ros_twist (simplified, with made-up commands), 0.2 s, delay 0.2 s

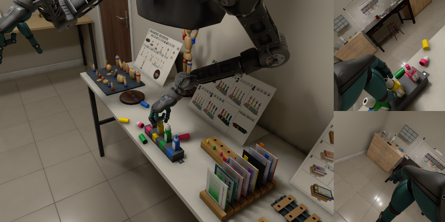R 510 -142 1302, 0 0 -100, 100 0 0, 96, tips 15 -12 123, 23 106 124, 6 106 125, -10 40 66. L 58 -13 912, -1 -1 -100, -92 40 1, 33, tips 15 -23 125, 24 -71 125, 7 -71 125, -10 -40 66. Base. Camera 683 706 1585, -57 -62 -54, -74 67 1

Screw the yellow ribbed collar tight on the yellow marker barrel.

right_twist: {linear: {x: 0.000, y: 0.000, z: 0.000}, angular: {x: 0.00, y: 0.00, z: 0.00}}
right_gripper: {position: 0.096}
right_thumb: {thumb_x: 0.000, thumb_y: 0.000, thumb_z: 0.000}
right_index: {index_x: 0.000, index_y: 0.000, index_z: 0.000}
right_middle: {middle_x: 0.000, middle_y: 0.000, middle_z: 0.000}
right_ring: {ring_x: 0.000, ring_y: 0.000, ring_z: 0.000}
left_twist: {linear: {x: 0.002, y: -0.001, z: 0.000}, angular: {x: -0.01, y: -0.01, z: 0.79}}
left_gripper: {position: 0.034}
left_thumb: {thumb_x: 0.000, thumb_y: 0.000, thumb_z: 0.000}
left_index: {index_x: 0.000, index_y: 0.000, index_z: 0.000}
left_middle: {middle_x: 0.000, middle_y: 0.000, middle_z: 0.000}
left_ring: {ring_x: 0.000, ring_y: 0.000, ring_z: 0.000}
cmd_vel: {linear: {x: 0.000, y: 0.000}, angular: {z: 0.00}}
